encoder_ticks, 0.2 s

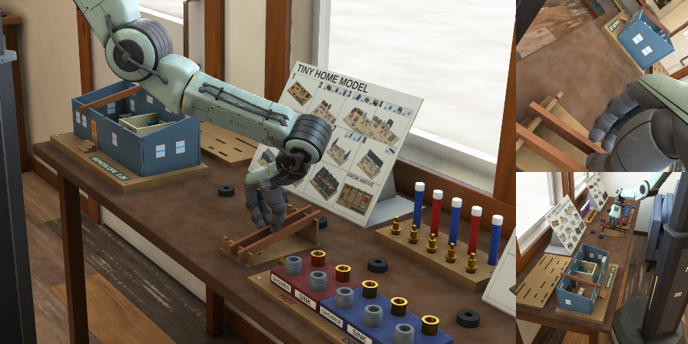R joints -10 27 46 32 -100 -147, 496 181 39, 4 20 -98, -88 48 6, 12, tips 20 41 148, 31 73 150, 8 73 150, -13 48 80. Torso joints 824. Base. Camera 1100 -1197 721, -39 85 -36, 91 42 2
1934,2354,2572,2417,911,377,12,20,41,148,31,73,150,8,73,150,-13,48,80,824,0,0,2048

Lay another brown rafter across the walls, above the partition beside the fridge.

1934,2355,2570,2417,911,376,9,20,43,148,31,69,150,8,70,150,-13,49,80,824,0,0,2048
